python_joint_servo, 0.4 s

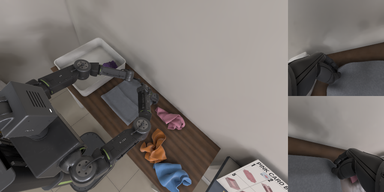R joints 75 11 -98 53 45 -73 97, 667 -117 814, 0 0 -100, 76 -65 0, 0, tips 13 38 102, 18 49 105, 4 47 104, -11 44 102, -24 45 92. L joints 75 13 -98 54 46 -71 95, 674 136 815, 0 -1 -100, -77 -64 0, 1, tips 14 -35 103, 18 -50 105, 4 -48 104, -11 -45 103, -24 -47 91. Torso joints 708. Base. Camera 179 -315 1828, 40 23 -89, 69 -71 13
right.servo_j([1.302, 0.185, -1.703, 0.933, 0.785, -1.282, 1.694])
right.gripper.move(0.000)
right.move_thumb(0.013, 0.038, 0.102)
right.move_index(0.018, 0.049, 0.105)
right.move_middle(0.004, 0.047, 0.104)
right.move_ring(-0.011, 0.044, 0.102)
right.move_little(-0.024, 0.045, 0.092)
left.servo_j([1.310, 0.224, -1.711, 0.934, 0.798, -1.240, 1.659])
left.gripper.move(0.001)
left.move_thumb(0.014, -0.035, 0.103)
left.move_index(0.018, -0.050, 0.105)
left.move_middle(0.004, -0.048, 0.104)
left.move_ring(-0.011, -0.045, 0.103)
left.move_little(-0.024, -0.047, 0.091)
torso.move(0.708)
base.move(0.000, 0.000, 0.000)

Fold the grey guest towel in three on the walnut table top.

right.servo_j([1.318, 0.215, -1.705, 0.993, 0.778, -1.287, 1.684])
right.move_thumb(0.015, 0.046, 0.099)
right.move_index(0.017, 0.041, 0.102)
right.move_middle(0.004, 0.046, 0.103)
right.move_ring(-0.011, 0.043, 0.102)
right.move_little(-0.023, 0.045, 0.092)
left.servo_j([1.325, 0.251, -1.713, 0.991, 0.790, -1.249, 1.650])
left.gripper.move(0.000)
left.move_thumb(0.014, -0.044, 0.099)
left.move_index(0.017, -0.042, 0.103)
left.move_middle(0.004, -0.046, 0.103)
left.move_ring(-0.011, -0.045, 0.102)
left.move_little(-0.024, -0.046, 0.091)
